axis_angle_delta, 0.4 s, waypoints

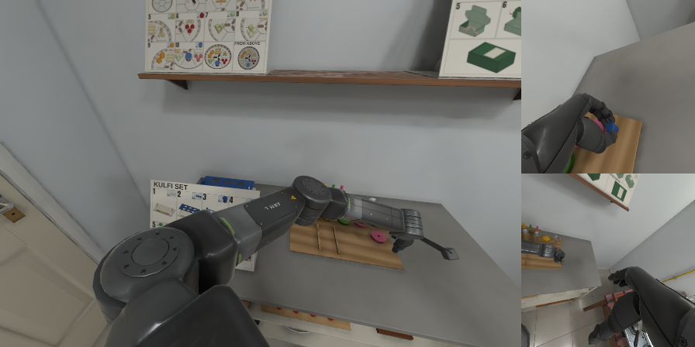R 352 -237 587, 0 1 -100, 100 0 0, 96, tips 15 -12 123, 21 106 124, 4 106 125, -13 107 122, -28 104 102. L 658 25 79, 1 0 -100, -100 9 -1, 13, tips 15 -33 124, 24 -61 125, 6 -61 125, -10 -40 60, -21 -39 54. Base. Head 50 35. Camera 49 65 666, 52 63 -58, 77 -64 0

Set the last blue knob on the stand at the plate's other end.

right position: 0.0 0.0 0.0; rotation: -0.93 -0.32 -0.21 0.4
left position: -2.6 7.5 5.2; rotation: -0.32 0.95 0.01 0.6; gripper: 0.0; thumb: 0.1 -1.2 -0.4; index: -0.1 0.7 -0.2; middle: 0.0 0.6 -0.3; ring: 0.0 -0.1 -0.3; little: 0.0 -0.1 -0.2
base: 0.0 0.0 0.0
